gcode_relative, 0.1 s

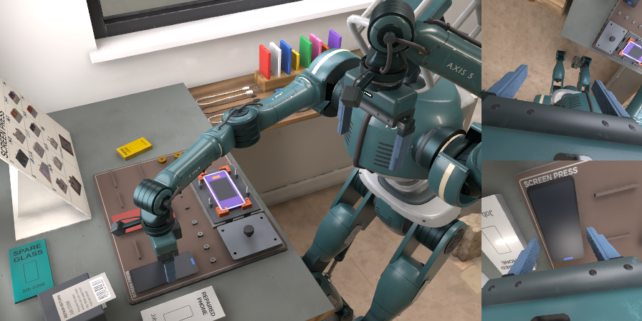R 640 -98 49, -1 0 -100, -18 -98 0, 81. L 348 177 436, 0 0 -100, 0 -100 0, 110. Base. Camera 879 600 936, -42 -65 -64, -83 55 -2

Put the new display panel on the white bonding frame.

T1 G91 G1 X0.3 Y0.5 Z0.2 A-0.2 B-0.2 C0.3 S80.6
